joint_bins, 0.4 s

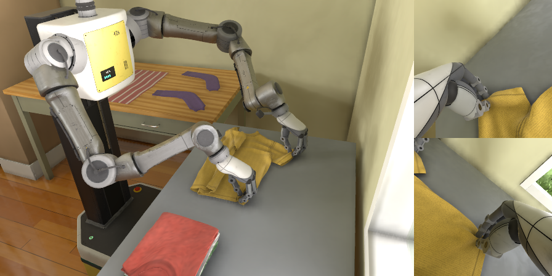R joints 32 21 -28 94 14 -79 35, 709 -179 20, 0 0 -100, 100 5 0, 0, tips 18 46 132, 25 60 135, 7 61 135, -11 57 131. L joints 77 35 -100 75 48 -39 75, 802 105 24, 0 0 -100, -99 17 0, 0, tips 18 -45 132, 24 -61 135, 7 -61 134, -11 -58 131. Torso joints 701. Base. Camera 969 -893 700, -39 76 -53, 90 43 -5

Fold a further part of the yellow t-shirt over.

130 130 131 138 131 117 128 0 128 128 128 128 128 128 128 127 128 128 127 128 138 140 128 153 127 113 142 1 128 127 127 128 128 128 128 128 128 128 128 128 127 128 128 128
